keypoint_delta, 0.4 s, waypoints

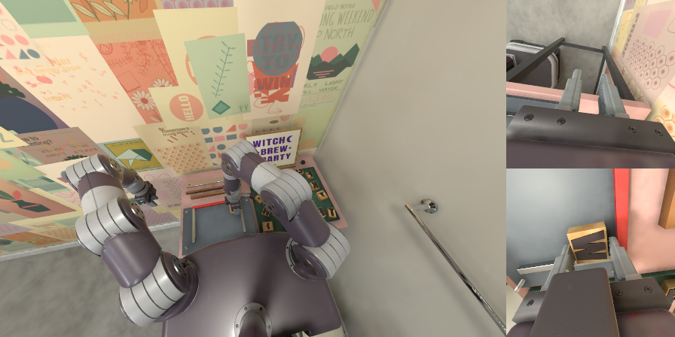R -89 856 356, 0 100 0, -20 0 98, 55. L -506 802 364, 0 100 0, -21 0 98, 28. Base. Head -12 54. Camera 888, 0 81 58, 100 0 0

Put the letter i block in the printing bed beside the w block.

R557463502481500495520499507 L500500500 B500500500
